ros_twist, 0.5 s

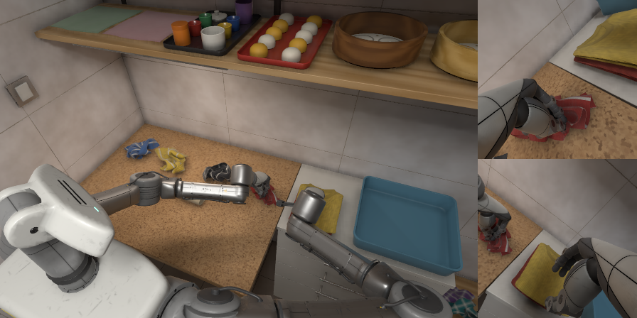R 620 -302 941, 10 0 -100, 100 0 10, 45, tips 14 20 134, 25 81 135, 7 81 136, -11 43 71. L 719 -90 818, -1 1 -100, -97 25 1, 0, tips 18 -47 135, 25 -57 135, 8 -50 135, -11 -44 62. Base. Camera -28 -374 1806, 64 33 -69, 41 -91 -5

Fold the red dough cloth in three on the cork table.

right_twist: {linear: {x: 0.000, y: 0.000, z: 0.000}, angular: {x: 0.00, y: 0.00, z: 0.00}}
right_gripper: {position: 0.044}
right_thumb: {thumb_x: 0.000, thumb_y: 0.000, thumb_z: 0.000}
right_index: {index_x: 0.000, index_y: 0.000, index_z: 0.000}
right_middle: {middle_x: 0.000, middle_y: 0.000, middle_z: 0.000}
right_ring: {ring_x: 0.000, ring_y: 0.000, ring_z: 0.000}
left_twist: {linear: {x: 0.001, y: 0.001, z: 0.027}, angular: {x: 0.00, y: 0.00, z: 0.00}}
left_gripper: {position: 0.000}
left_thumb: {thumb_x: 0.000, thumb_y: 0.000, thumb_z: 0.000}
left_index: {index_x: 0.000, index_y: 0.000, index_z: 0.000}
left_middle: {middle_x: 0.000, middle_y: 0.000, middle_z: 0.000}
left_ring: {ring_x: 0.000, ring_y: -0.003, ring_z: -0.002}
cmd_vel: {linear: {x: 0.000, y: 0.000}, angular: {z: 0.000}}
